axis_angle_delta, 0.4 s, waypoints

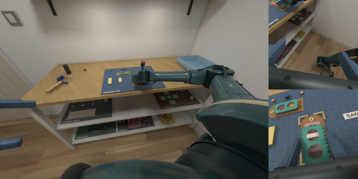R 594 -345 49, 77 -27 -58, -33 -94 0, 52. L 353 136 214, -1 -89 -45, -100 1 0, 110. Camera 104 -42 419, 67 -38 -63, -49 -87 0

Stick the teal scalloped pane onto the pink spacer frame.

right position: 2.1 -0.6 -1.0; gripper: 4.2
left position: 0.0 0.0 0.0
